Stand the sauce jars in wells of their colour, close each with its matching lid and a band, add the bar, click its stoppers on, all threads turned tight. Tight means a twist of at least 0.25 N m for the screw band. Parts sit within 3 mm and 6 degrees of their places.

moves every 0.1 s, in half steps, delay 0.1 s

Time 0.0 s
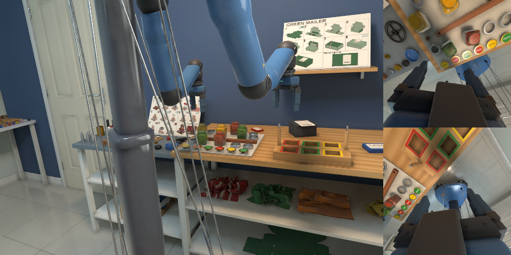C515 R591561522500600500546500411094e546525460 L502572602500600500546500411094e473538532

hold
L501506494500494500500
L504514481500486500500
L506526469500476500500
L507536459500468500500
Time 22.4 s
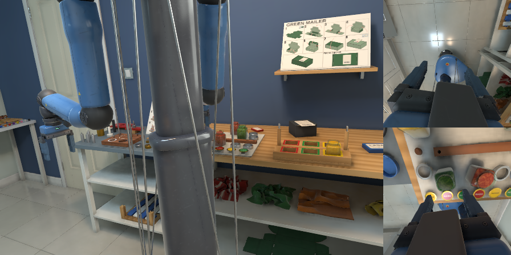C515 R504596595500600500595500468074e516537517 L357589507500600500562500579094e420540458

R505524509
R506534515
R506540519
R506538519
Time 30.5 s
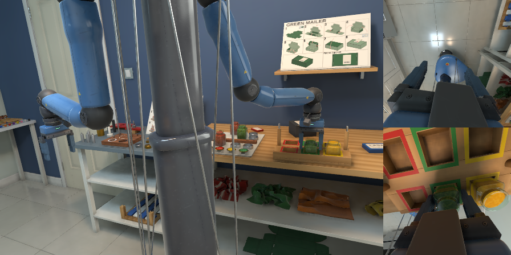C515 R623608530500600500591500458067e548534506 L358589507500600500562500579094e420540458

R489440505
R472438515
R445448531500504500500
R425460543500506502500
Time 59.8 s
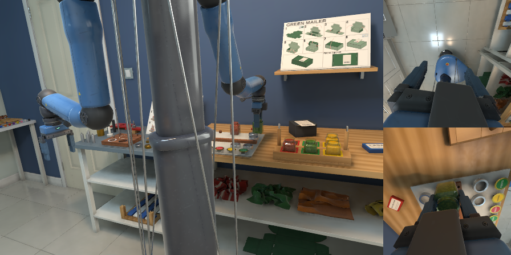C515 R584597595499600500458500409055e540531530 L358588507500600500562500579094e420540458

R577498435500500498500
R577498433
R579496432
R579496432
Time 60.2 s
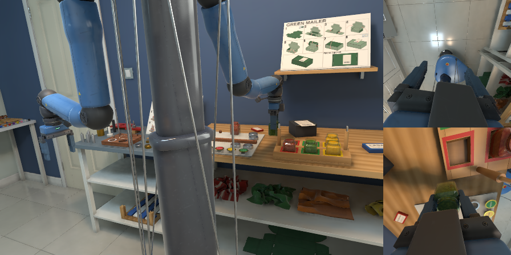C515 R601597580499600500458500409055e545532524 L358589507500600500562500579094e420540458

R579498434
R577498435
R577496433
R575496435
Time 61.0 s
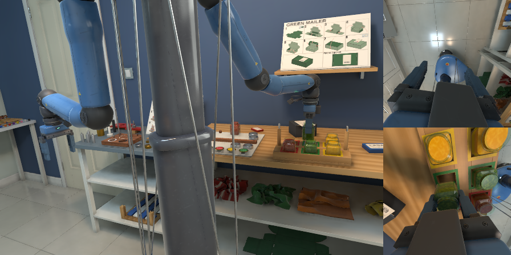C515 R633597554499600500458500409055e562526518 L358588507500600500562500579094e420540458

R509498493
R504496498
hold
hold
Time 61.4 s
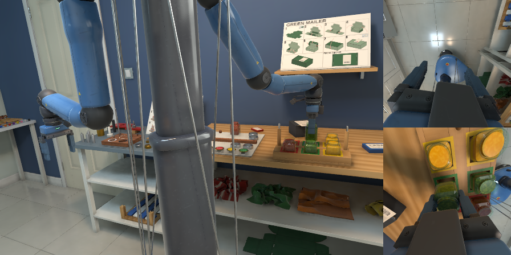C515 R634597553500600500458500409055e563525518 L358589507500600500562500579094e420540458

hold
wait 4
R500508498
R500520498
R500526500
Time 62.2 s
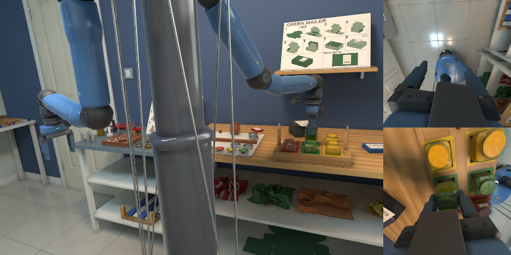C515 R634600553500600500458500409055e563525518 L358589507500600500562500579094e420540458

R500526500
R500526500
R500526500
R500524500
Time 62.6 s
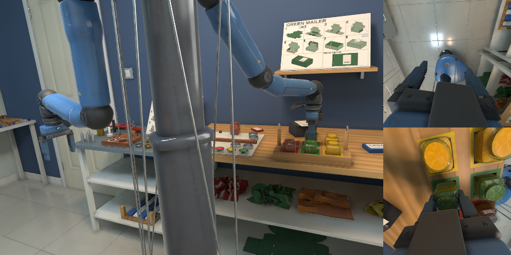C515 R634605553500600500458500409055e565524519 L358589507500600500562500579094e420540458

R498520498
R498510498
R500502500
R500498500
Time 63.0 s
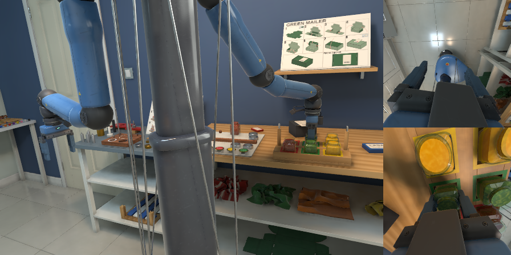C515 R634609553500600500458500409055e566523520 L358588507500600500562500579094e420540458

hold
R500500500500500500512
hold
hold
hold
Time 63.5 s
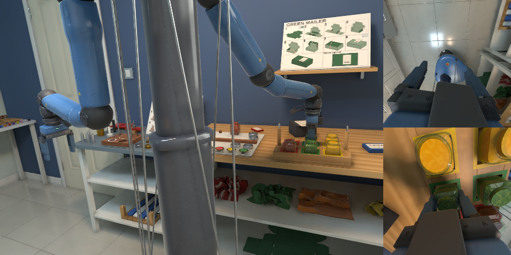C515 R634609553499600500458500409055e567523520 L358589507500600500562500579094e420540458

hold
hold
R500496500
R500478500
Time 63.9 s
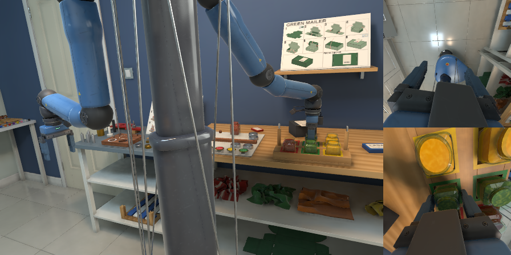C515 R634609553500600500458500409067e566523520 L358589507500600500562500579094e420540458

R498460500
R495446505502498500500
R485440512502492500507
R464450532504480500500
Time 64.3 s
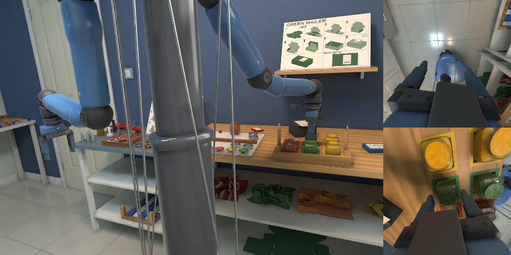C515 R633601553500600501458501409067e563525518 L358589507500600500562500579094e420540458

R444464553506468497500
R431474564507460495500
R426478569507458493500
R422486572507458493500
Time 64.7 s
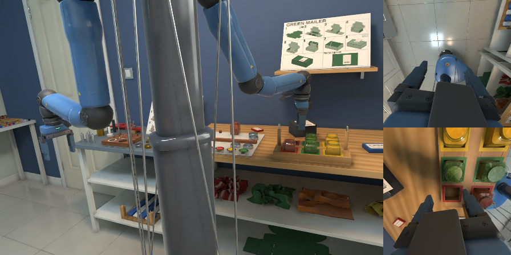C515 R622592563502600505480505402074e553530518 L358589507500600500562500579094e420540458

R422492574507458493500
R422496572507458493500
R424498571507458491500
R424500571507456491500
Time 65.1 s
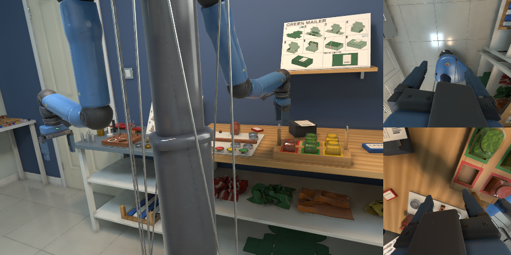C515 R605590580505599511512511401074e543534519 L357589507500600500562500579094e420540458

R422502572507458491500
R422502574507458489500
R422504572505458487500
R424506571505460487500
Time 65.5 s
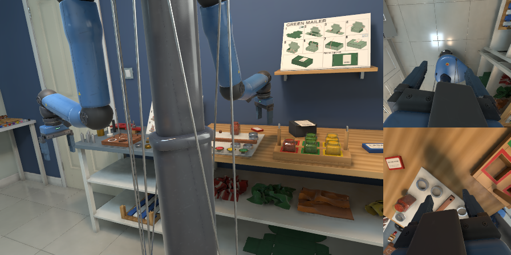C515 R587590596508598518545513412074e536535520 L358589507500600500562500579094e420540458

R422506572505460489500
R422504572505458487500
R424506571504458485500
R426506571504460485500
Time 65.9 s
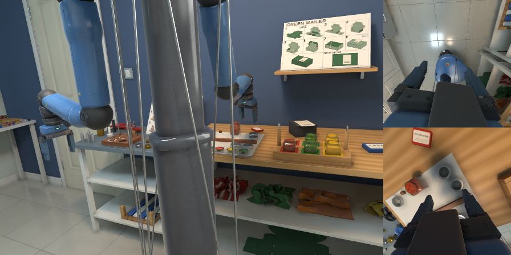C515 R570592612512596524572509431074e531534525 L358589507500600500562500579094e420540458

R429504565505464487500
R445502549503472490500
R466502532501482492500
R484502516502490496500
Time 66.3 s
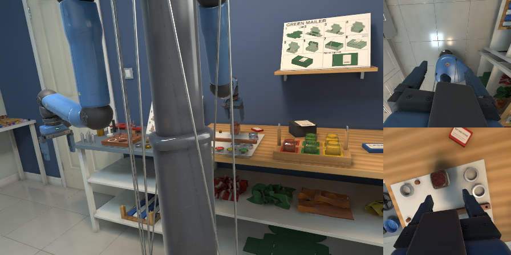C515 R554593627514594530589501454074e527532532 L357589507500600500562500579094e420540458

R496498504
hold
hold
hold
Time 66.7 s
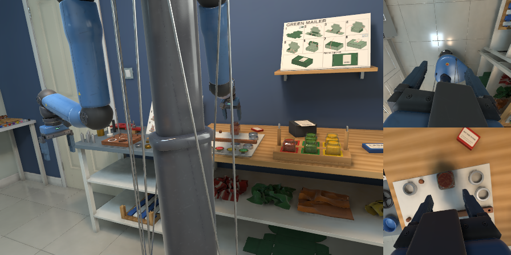C515 R553593628515594531590500457074e527532532 L358589507500600500562500579094e420540458

hold
hold
R505514507
R508528517
R513538527
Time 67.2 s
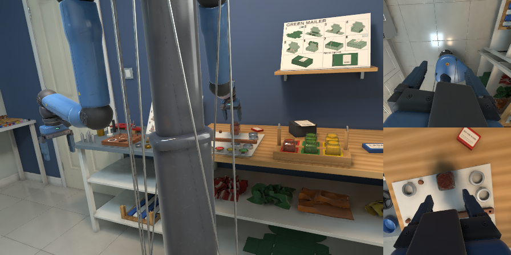C515 R553596630515594531590500457074e528531534 L357589507500600500562500579094e420540458

R516542530
R513540527
R511534523
R508526519
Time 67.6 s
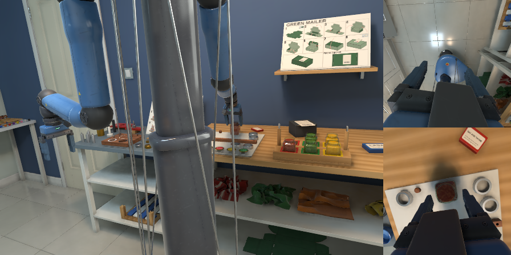C515 R557605636515594531590500457074e530526544 L358589507500600500562500579094e420540458

R508520517
R505512509
hold
hold
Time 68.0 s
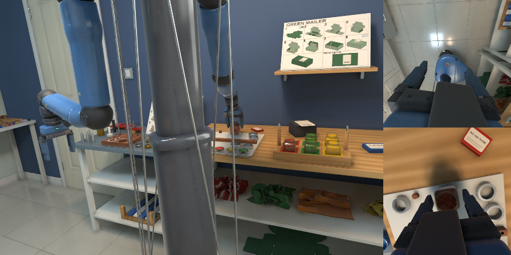C515 R558608638515594531590500457074e532523548 L358589507500600500562500579094e420540458

R498498500500500500476
hold
hold
hold
hold
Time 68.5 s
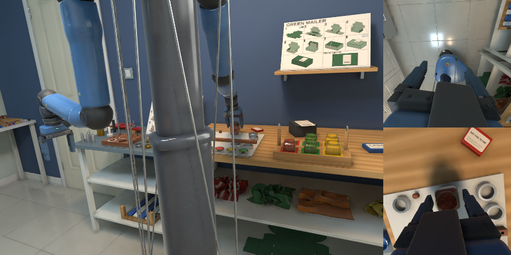C515 R557608639515594531590500457071e532523548 L358589507500600500562500579094e420540458

hold
hold
hold
R504482496500498500500
R509464489500494500500
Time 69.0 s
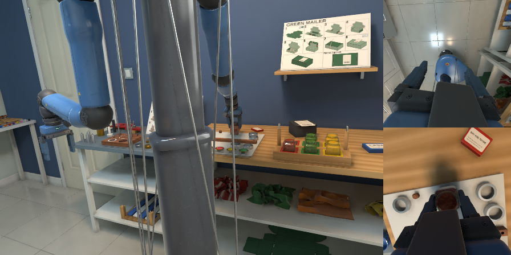C515 R557608639515594531590500457055e532523548 L358589507500600500562500579094e420540458

R523456471500480500500
R538458449500466500500
R550462432502458500500
R557470423500452500500
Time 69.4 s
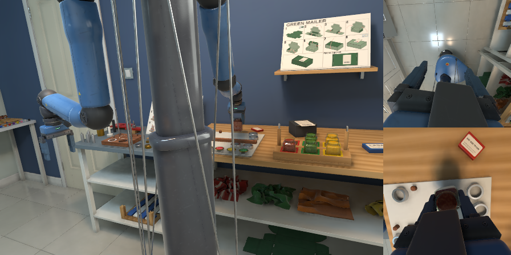C515 R562600632510594532596500471055e533529538 L357589507500600500562500579094e420540458

R561482420500450500500
R561490420500450500500
R561496418500450500500
R561498416500450500500
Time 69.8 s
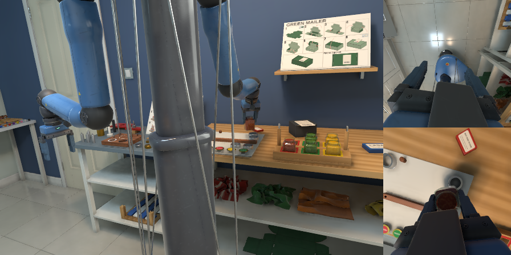C515 R575596614496594534600501508055e537533526 L358588507500600500562500579094e420540458

R561498416500452500500
R561498416500452498500
R561498416500450498500
R562498414500450500500
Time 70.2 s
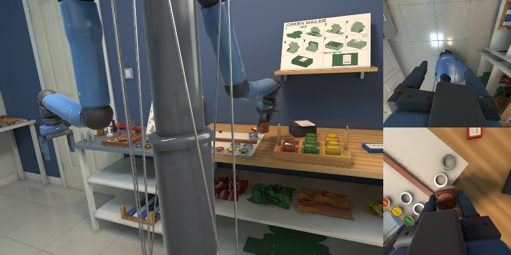C515 R589596596484594531589501545055e543533521 L358589507500600500562500579094e420540458

R562500414500450500500
R563500416500450498500
R561498418500452498500
R555496423500456500500
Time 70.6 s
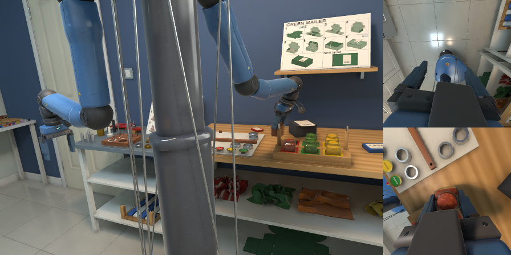C515 R603596577474594523566500575055e552530519 L358589507500600500562500579094e420540458

R542498443498466500500
R524498465498480498500
R512498482500488498500
R507498491
